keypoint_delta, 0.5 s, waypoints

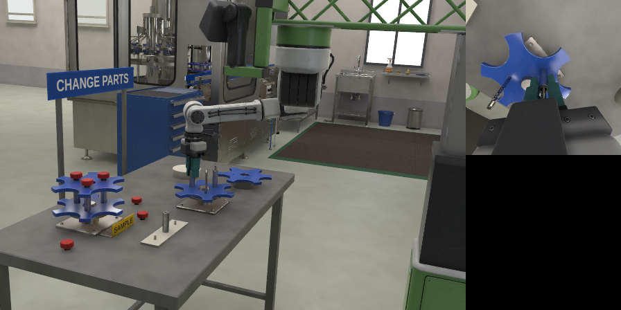R -121 488 1663, 0 100 0, -63 0 78, 19. Base. Camera 604, 1 24 97, 100 -5 0

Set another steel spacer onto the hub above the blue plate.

R500499500513501484487501517 B500500500
